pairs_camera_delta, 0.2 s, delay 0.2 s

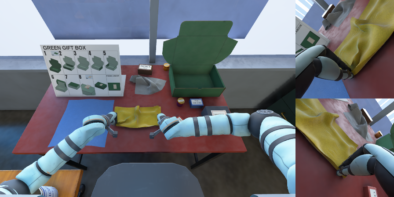R 66 140 701, 0 58 81, -15 -80 58, 0, tips 13 35 106, 14 47 106, 5 37 56. L -175 132 705, 1 58 82, -20 80 -56, 0, tips 12 -33 106, 14 -45 106, 6 -37 58. Base. Head 0 52. Camera 1465, 0 -58 -81

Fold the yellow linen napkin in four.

R: position x=+1 y=-6 z=-5 rotation rx=-0.1 ry=+0.2 rz=+0.2 thumb thumb_x=+1 thumb_y=+15 thumb_z=-5 index index_x=+1 index_y=-13 index_z=-4 middle middle_x=+0 middle_y=+0 middle_z=-3 | L: position x=+0 y=-6 z=-6 rotation rx=-0.1 ry=-0.4 rz=-0.6 grip=+1 thumb thumb_x=+1 thumb_y=-12 thumb_z=-4 index index_x=+2 index_y=+12 index_z=-4 middle middle_x=+0 middle_y=+0 middle_z=-3 | base forward=+0 left=+0 turn_left=+0.0
